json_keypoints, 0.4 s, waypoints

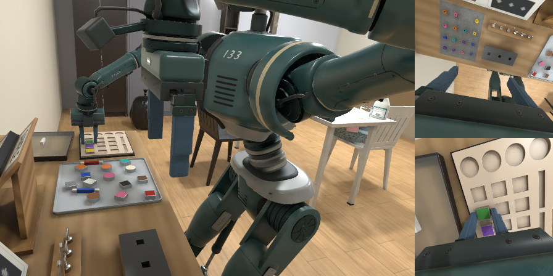R 418 -450 26, 0 -13 -99, -100 -1 0, 33. L 333 316 309, 0 0 -100, 0 -100 0, 110. Base. Camera 428 661 455, -38 -86 -34, -92 37 9
{"right": {"points": [417.8, -434.7, 145.3, 444.2, -450.1, 26.4, 391.5, -450.5, 26.4]}, "left": {"points": [332.9, 316.3, 429.1, 333.1, 251.4, 309.1, 332.9, 381.4, 309.1]}, "base": [0.0, 0.0, 0.000]}

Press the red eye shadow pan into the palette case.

{"right": {"points": [416.3, -432.1, 157.9, 446.1, -447.7, 39.0, 387.3, -448.8, 38.9]}, "left": {"points": [332.3, 316.5, 429.6, 332.4, 251.5, 309.6, 332.3, 381.5, 309.6]}, "base": [0.0, 0.1, 0.000]}
